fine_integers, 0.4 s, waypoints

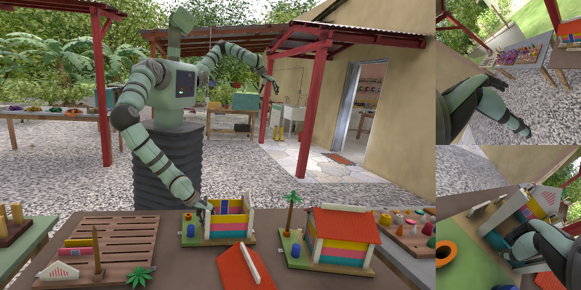R 375 -345 746, 3 2 -100, 84 53 4, 10, tips 12 29 105, 18 52 106, 3 51 106. L 435 354 1231, 0 0 -100, -100 0 0, 81, tips 13 10 103, 18 -89 104, 3 -90 105. Base. Camera 679 -1042 1280, -35 90 -27, 92 38 6
37516,-34530,74576,15075,27368,503,966,1200,2900,10478,1764,5159,10550,345,5093,10591,43474,35353,123109,-22207,22187,-15,8060,1270,1033,10331,1780,-8904,10426,345,-8953,10525,0,0,0

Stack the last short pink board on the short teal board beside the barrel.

37509,-34545,75233,15076,27367,500,1814,1300,2400,10478,1764,5459,10550,346,5415,10597,43496,35342,123083,-22212,22192,-26,8060,1270,1033,10331,1780,-8904,10426,345,-8953,10525,6,0,1
